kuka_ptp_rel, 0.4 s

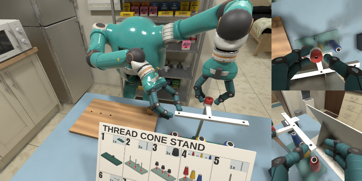R joints 103 3 -46 60 47 -54 109, 596 311 1058, 49 69 -53, 82 -57 1, 34, tips 0 -26 146, 12 25 147, -12 25 147. L joints 140 83 -117 75 -63 92 90, 527 425 1080, -1 1 -100, 24 97 1, 29, tips 0 24 145, 12 -23 146, -12 -22 147. Torso joints 433. Base. Camera 962 313 1409, -75 -27 -60, -30 95 -4

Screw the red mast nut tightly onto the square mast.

R: PTP_REL {A1 0.10, A2 0.02, A3 0.04, A4 -0.01, A5 0.02, A6 -0.04, A7 -0.02}
L: PTP_REL {A1 3.36, A2 -0.82, A3 -5.38, A4 -0.09, A5 2.42, A6 -1.63, A7 45.19}
L: GRIP(24.6)
L: SET_thumb({thumb_x 0.0, thumb_y -3.7, thumb_z 0.0})
L: SET_index({index_x 0.0, index_y 2.5, index_z 0.1})
L: SET_middle({middle_x 0.0, middle_y 4.1, middle_z 0.1})
